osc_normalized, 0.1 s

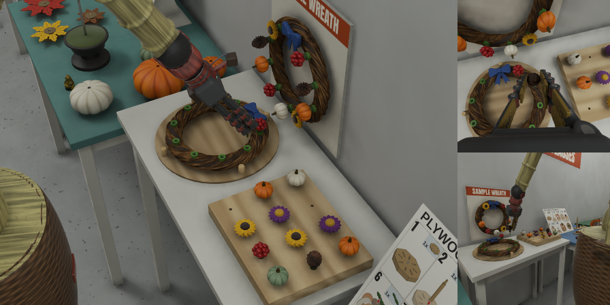R 634 260 103, 55 1 -83, 4 -100 1, 30. Base. Camera 399 -929 1151, 12 71 -69, 98 -19 -3

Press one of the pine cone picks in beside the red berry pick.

[-0.002, -0.001, -0.002, 0.000, 0.000, 0.000, 1.00, 0.000, 0.000, 0.000]
